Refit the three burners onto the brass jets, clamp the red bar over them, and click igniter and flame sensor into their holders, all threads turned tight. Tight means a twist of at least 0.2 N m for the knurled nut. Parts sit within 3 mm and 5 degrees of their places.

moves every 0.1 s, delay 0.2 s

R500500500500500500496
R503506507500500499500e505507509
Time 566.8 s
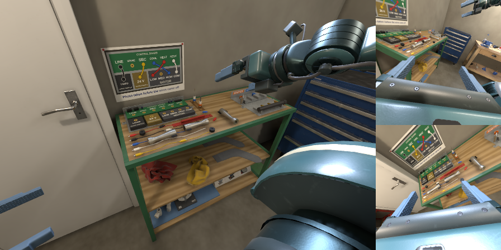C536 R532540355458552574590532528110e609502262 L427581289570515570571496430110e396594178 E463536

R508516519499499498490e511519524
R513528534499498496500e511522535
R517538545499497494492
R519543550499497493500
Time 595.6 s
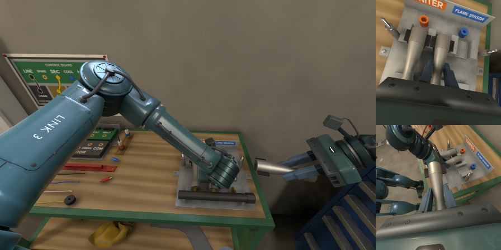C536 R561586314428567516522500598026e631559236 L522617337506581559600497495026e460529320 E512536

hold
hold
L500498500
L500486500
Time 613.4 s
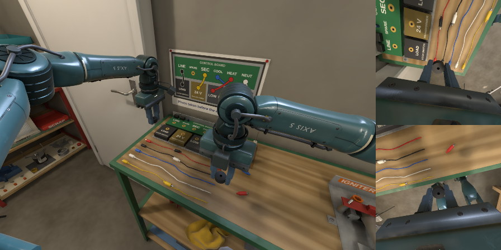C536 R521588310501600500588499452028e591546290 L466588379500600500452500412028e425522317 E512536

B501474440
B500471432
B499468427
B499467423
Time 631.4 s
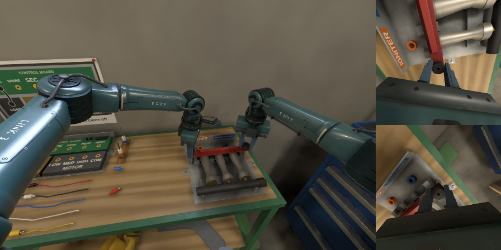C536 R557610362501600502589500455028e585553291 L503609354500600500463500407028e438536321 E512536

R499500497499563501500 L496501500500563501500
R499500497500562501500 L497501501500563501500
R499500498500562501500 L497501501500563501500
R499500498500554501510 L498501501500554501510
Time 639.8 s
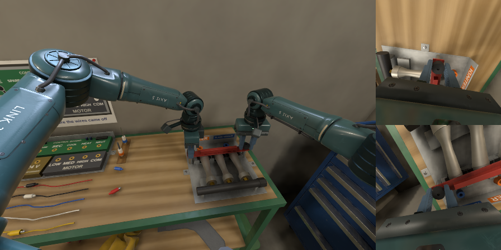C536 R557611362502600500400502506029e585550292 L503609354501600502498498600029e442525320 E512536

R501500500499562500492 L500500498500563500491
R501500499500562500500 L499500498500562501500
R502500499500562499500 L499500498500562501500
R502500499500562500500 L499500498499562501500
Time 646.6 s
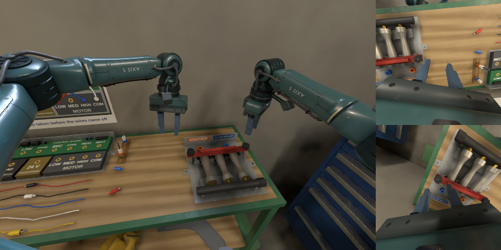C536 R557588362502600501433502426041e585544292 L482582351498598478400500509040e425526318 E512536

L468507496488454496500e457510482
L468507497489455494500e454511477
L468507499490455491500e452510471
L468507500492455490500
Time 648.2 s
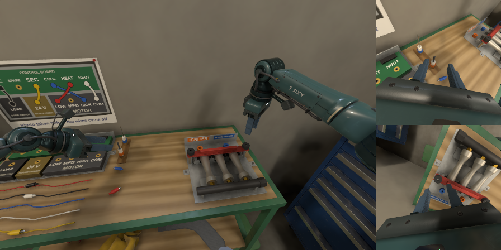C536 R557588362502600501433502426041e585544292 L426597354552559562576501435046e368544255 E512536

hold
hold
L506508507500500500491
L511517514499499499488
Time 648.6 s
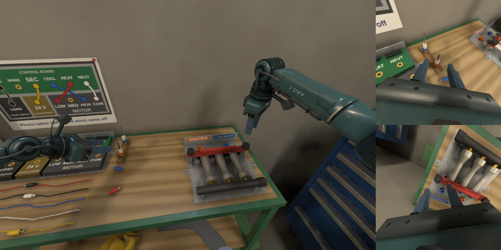C536 R557588362502600501433502426041e585544292 L425598355549557566580501440046e368544253 E512536

L514524518
L512526517
L510523513
L507517509
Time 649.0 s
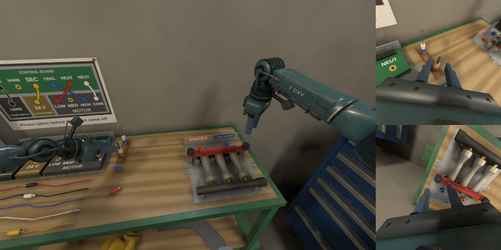C536 R557588362502600501433502426041e585544292 L429605360549557566580499441034e369544261 E512536

L503509505
hold
hold
L499500500500500500466
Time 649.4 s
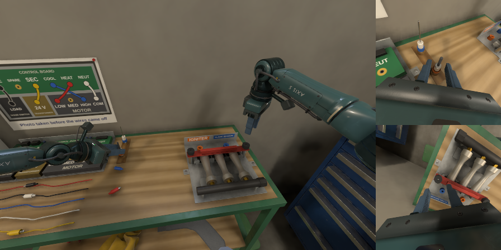C536 R557588362502600501433502426041e585544292 L432611364549557566581499441034e371545270 E512536

L500500500
hold
hold
hold
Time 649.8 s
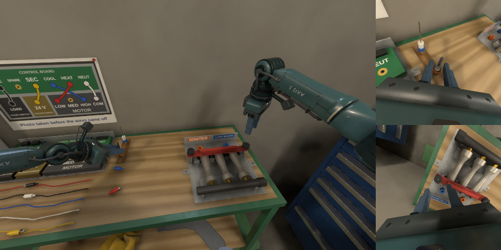C536 R557588362502600501433502426041e585544292 L432611364549557566581499441020e371545270 E512536

hold
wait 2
L500486500
L504474501500501500500
L519470502500505500500
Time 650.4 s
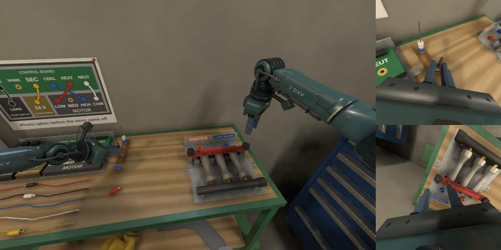C536 R557588362502600501433502426041e585544292 L432611364549557566581499441015e371545270 E512536

L536474504500510500500
L550482506500514500500e510496529
L556490507500515500500e515495539
L561497507500516500500
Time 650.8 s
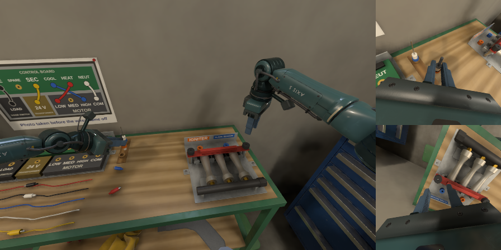C536 R557588362502600501433502426041e585544292 L439601365554557562576499435015e372544271 E512536

L563500507500517500500
L564503506500518500500
L565503506500518500500
L565504506500518500500
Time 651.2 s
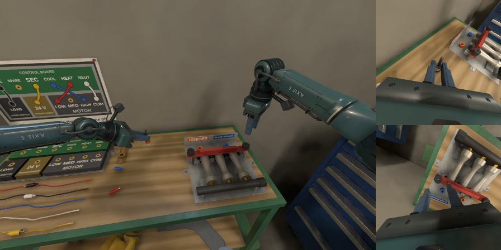C536 R557588362502600501433502426041e585544292 L464599367566557548559499419015e380544287 E512536

L565504507500518500500
L564504506500517500500
L561504505501516500500
L549503504501513500500e542510523
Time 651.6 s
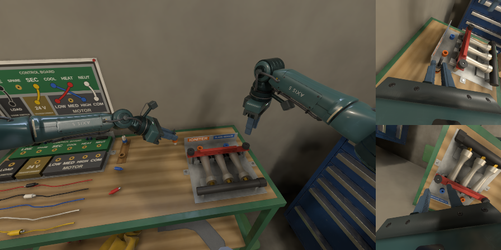C536 R557588362502600501433502426041e585544292 L491600370576558529536499407015e396549305 E512536

L535502503500510500500
L517500502500505500500
L505500501
hold
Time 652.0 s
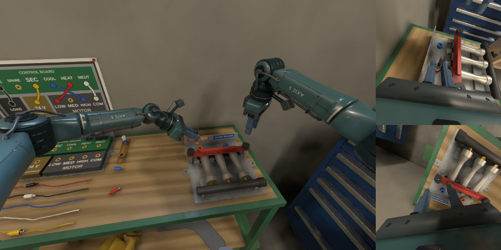C536 R557588362502600501433502426041e585544292 L513601372581558513516500401015e414554315 E512536

hold
L502509500
L503517500500500499500
L503519500
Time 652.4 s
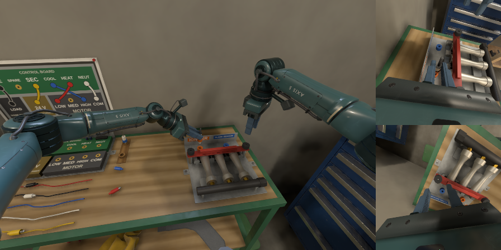C536 R557588362502600501433502426041e585544292 L514601372581558512515500401015e415554315 E512536

L501516500
L500513500
L500513500
L500513500
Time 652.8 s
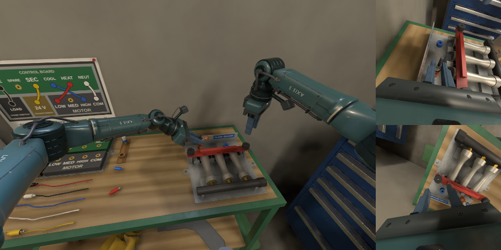C536 R557588362502600501433502426041e585544292 L515609372581557512515500401015e417559315 E512536

L500512500
L499513499
R501501501 L499517499
L499518499
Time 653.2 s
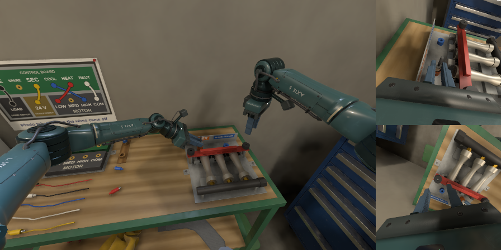C536 R557588362502600501433502426041e585544293 L515611373582556513515500401015e418562315 E512536

hold
hold
L500512499
L500508500
L500504500
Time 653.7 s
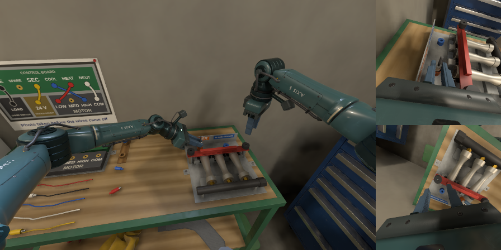C536 R557588362502600502433502426041e585544293 L515612373583554513515501401015e418563315 E512536

R500500501 L499500500
L500499500499500502500
hold
hold
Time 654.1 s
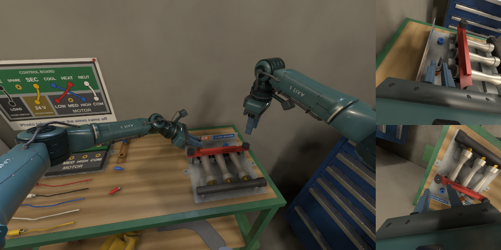C536 R557588362502600501433502426041e585544292 L515612372582556512515500401015e417562315 E512536

hold
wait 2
L499500500500500500519
L499501500
hold
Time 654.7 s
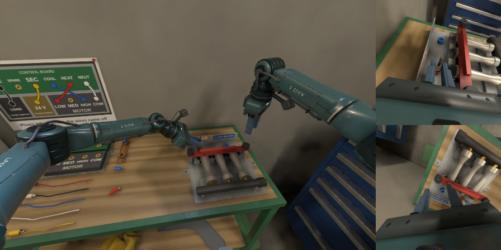C536 R557588362502600501433502426041e585544292 L515612372581557512515500401015e418561315 E512536

hold
hold
L500498500
L496487500500499500500
L489476501500496501500
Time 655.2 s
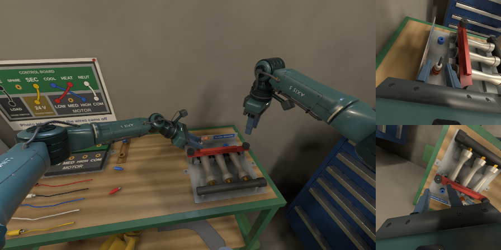C536 R557588362502600501433502426041e585544292 L515612372581557512515500401034e418562315 E512536

L471473502499490502503
L454478502499484502504e460466485
L442482503499481503500e457465479
L437483503499479503500
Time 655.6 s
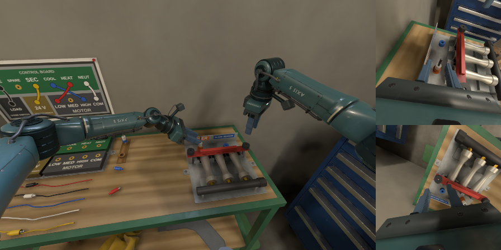C536 R557588362502600501433502426041e585544292 L509604372579558517522500402037e411555314 E512536

L434483503499478503500
L432484502498477503503
L430483502497477503500
L429484502497476503500
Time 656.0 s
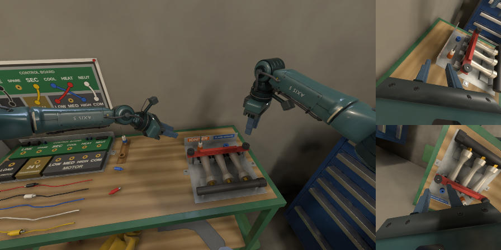C536 R557588362502600501433502426041e585544292 L483597374569561539550500413038e393541303 E512536

L428487502497476503500e472496461
L427490502497476503504e477503464
L428498502497476503500e481508467
L432508501497477502500e486510472
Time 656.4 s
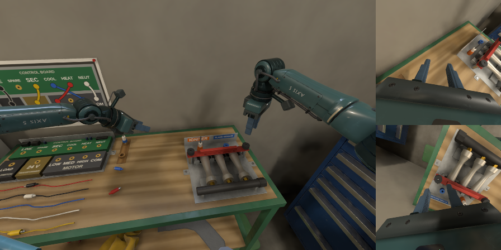C536 R557588362502600501433502426041e585544292 L454590374550565557576500435041e380536287 E512536

L451518501498484502500e491508483
L472523501498491501500e496507493
L489517500499496501500
L497506500
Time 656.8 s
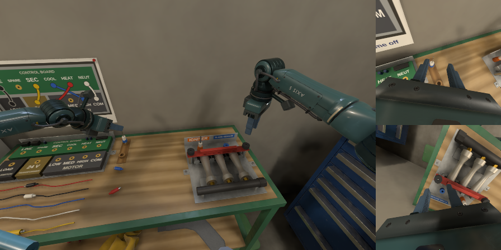C536 R557588362502600501433502426041e585544292 L427592375529569567592500460045e373540275 E512536

L500500500
hold
L501502502500500500493
L505510507
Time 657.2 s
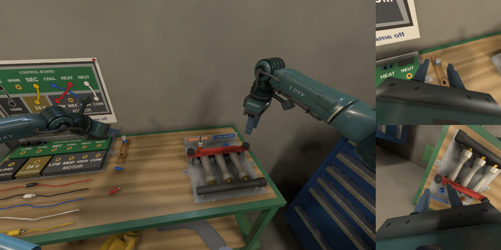C536 R557588362502600501433502426041e585544292 L424597375526569567593500464045e373541275 E512536

L508520514500500500490
L509528517
L508530517
L506526514500500499500
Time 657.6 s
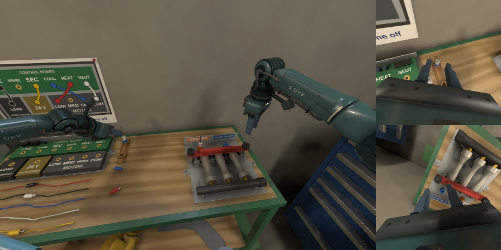C536 R557588362502600501433502426041e585544292 L426601378526569567593500464034e375540279 E512536

L504519510
L502510505500500500500
hold
hold
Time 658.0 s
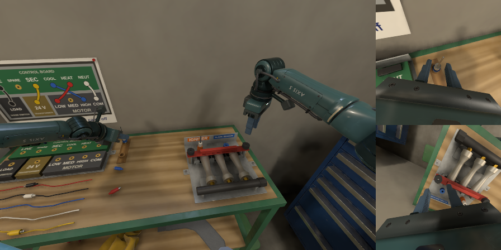C536 R557588362502600501433502426041e585544292 L429611384527569567593499464034e380541288 E512536

L499499499500500500466
hold
L500500500
hold
